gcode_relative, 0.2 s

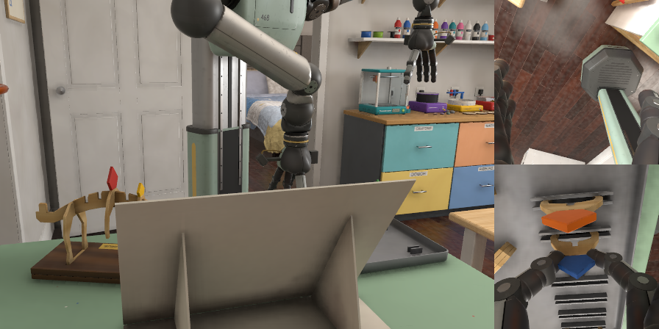R 382 -213 81, 0 1 -100, -87 49 1, 21, tips 0 -21 145, 23 100 132, 0 17 146, -23 101 130. L 424 350 371, 0 0 -100, 0 -100 0, 126, tips 0 76 145, 23 -74 147, 0 -74 147, -23 -74 147. Base. Camera 1003 -1040 439, -67 70 -25, 72 69 1

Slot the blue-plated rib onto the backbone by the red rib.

T1 G91 G1 X0.0 Y0.0 Z0.0 A0.0 B0.0 C0.0 S5.2
T1 M100 (thumb) 0.0 5.1 -2.1
T1 M100 (index) 0.0 -5.9 4.8
T1 M100 (middle) 0.0 -6.3 -3.3
T1 M100 (ring) 0.0 -2.4 2.3
